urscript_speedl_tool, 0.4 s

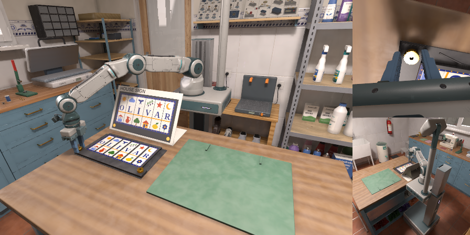R -475 503 755, 0 100 0, 19 0 98, 34. Base. Camera 531, -1 43 90, 100 3 0

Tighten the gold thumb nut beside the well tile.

speedl(in_tool([0.000, 0.000, -0.002, 0.01, -0.01, -2.19]), a=5)
rq_move(177)
set_base([0.000, 0.000, -0.002])
